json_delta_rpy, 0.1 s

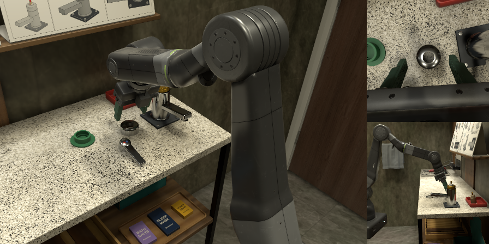R 634 86 892, 36 5 -93, 15 -99 0, 73. Base. Camera -210 382 1471, 72 -40 -56, -44 -90 8

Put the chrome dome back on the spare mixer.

{"arm": {"position": {"x": 1.2, "y": 0.0, "z": -5.3}}}
